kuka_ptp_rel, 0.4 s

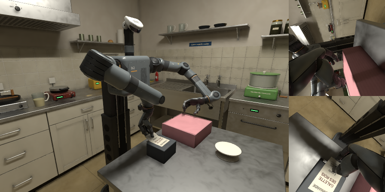R joints 81 72 -105 133 -105 61 84, 322 -164 87, 58 -5 -81, -81 7 -58, 6, tips 16 35 124, 24 56 125, 6 59 125, -14 59 121. L joints 56 72 -95 76 -27 100 -26, 401 232 122, -9 -88 -47, 99 -4 -13, 60, tips 17 -9 123, 27 -85 124, 6 -85 124, -16 -85 121. Torso joints 770. Base. Camera 727 -779 512, -56 78 -26, 81 58 -1

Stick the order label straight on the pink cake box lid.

R: PTP_REL {A1 0.08, A2 0.09, A3 0.09, A4 1.04, A5 -0.41, A6 0.34, A7 1.03}
R: GRIP(0.0)
R: SET_thumb({thumb_x 0.7, thumb_y 2.9, thumb_z -0.2})
R: SET_index({index_x 0.4, index_y -4.3, index_z -0.3})
R: SET_middle({middle_x 0.0, middle_y -1.6, middle_z -0.8})
R: SET_ring({ring_x 1.6, ring_y -7.3, ring_z 0.1})
L: PTP_REL {A1 -0.02, A2 0.13, A3 0.01, A4 0.15, A5 -0.02, A6 -0.05, A7 -0.03}
